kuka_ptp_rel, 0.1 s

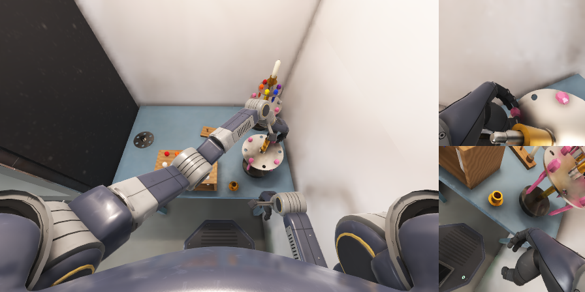R joints -4 -34 1 116 0 -69 4, 213 -191 63, -42 1 -91, 91 0 -42, 41, tips 15 19 124, 24 75 126, 7 74 125, -10 40 66, -22 39 60. L joints -36 55 -14 33 36 -57 -43, 502 -251 175, 0 -3 -100, -20 98 -3, 18, tips 14 -29 125, 24 -61 126, 6 -63 126, -10 -43 56, -22 -42 51. Torso joints 700. Base. Head 0 59. Camera 100 -2 785, 52 0 -86, 0 -100 0

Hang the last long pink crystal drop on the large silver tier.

R: GRIP(40.7)
L: PTP_REL {A1 0.10, A2 -0.02, A3 -0.10, A4 0.92, A5 -0.23, A6 -0.74, A7 0.58}
L: GRIP(26.6)
L: SET_thumb({thumb_x 0.5, thumb_y 1.7, thumb_z 0.0})
L: SET_index({index_x 0.0, index_y -3.4, index_z 0.0})
L: SET_middle({middle_x 0.0, middle_y -1.9, middle_z 0.0})
L: SET_ring({ring_x 0.4, ring_y -0.6, ring_z 0.9})
L: SET_little({little_x 0.3, little_y 1.0, little_z 1.0})
